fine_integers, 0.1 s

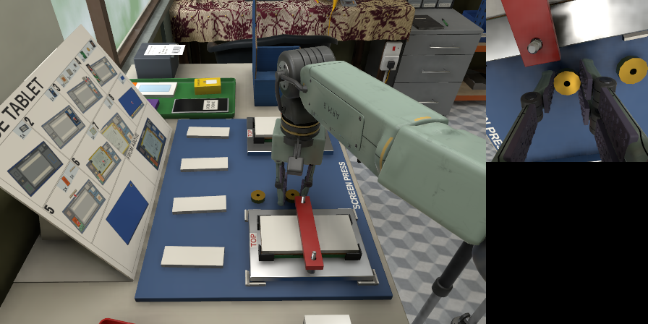R 573 -207 852, 0 0 -100, 89 -46 0, 25. Camera 792 234 1333, -20 -74 -64, -96 27 -1
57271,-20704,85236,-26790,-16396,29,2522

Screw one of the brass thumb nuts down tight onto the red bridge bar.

57271,-20700,85751,-26718,-16513,27,1846
